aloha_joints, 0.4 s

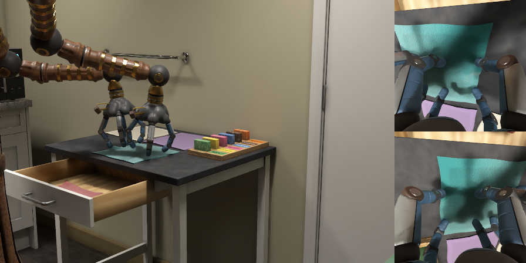R joints -63 55 111 93 -43 -83 -88, 596 -113 863, 0 21 -98, 71 69 15, 101, tips 0 -60 179, 60 0 179, 0 60 179, -60 0 179. L joints 41 35 -89 89 43 -81 1, 602 36 857, 0 -21 -98, -71 69 -15, 99, tips 0 60 179, 59 0 179, 0 -59 178, -59 0 179. Torso joints 563. Base. Camera -778 -1557 1327, 74 64 -20, 66 -75 0
[0.722, 0.607, -1.554, 1.549, 0.745, -1.408, 0.025, 0.51, 0.000, 0.060, 0.179, 0.059, 0.000, 0.179, 0.000, -0.059, 0.178, -0.059, 0.000, 0.179, -1.104, 0.961, 1.930, 1.623, -0.757, -1.450, -1.540, 0.52, 0.000, -0.060, 0.179, 0.060, 0.000, 0.179, 0.000, 0.060, 0.179, -0.060, 0.000, 0.179, 0.563, 0.000, 0.000, 0.000]

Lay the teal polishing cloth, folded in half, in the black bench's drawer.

[0.716, 0.608, -1.550, 1.551, 0.745, -1.411, 0.030, 0.51, 0.000, 0.060, 0.179, 0.060, 0.000, 0.179, 0.000, -0.059, 0.178, -0.059, 0.000, 0.178, -1.103, 0.961, 1.928, 1.617, -0.758, -1.447, -1.536, 0.52, 0.000, -0.061, 0.179, 0.059, 0.000, 0.179, 0.000, 0.061, 0.178, -0.060, 0.000, 0.179, 0.563, 0.000, 0.000, 0.000]
